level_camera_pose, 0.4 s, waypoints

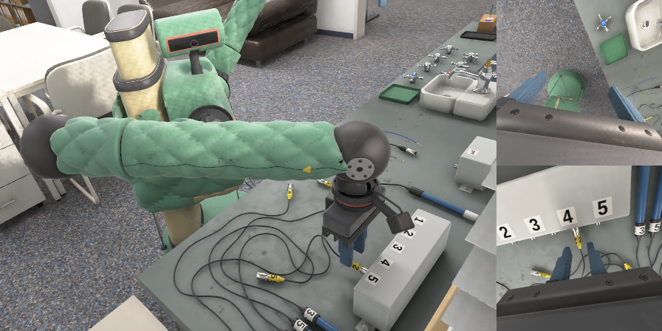R 117 514 438, 0 100 0, -70 0 -72, 28. L 355 292 1231, 0 100 0, 9 0 -100, 110. Camera 1367, -7 58 81, 99 13 0
R529628359500600500430500428028 L589573558500600500509500400110

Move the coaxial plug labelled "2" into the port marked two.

R530634359500600500430500428028
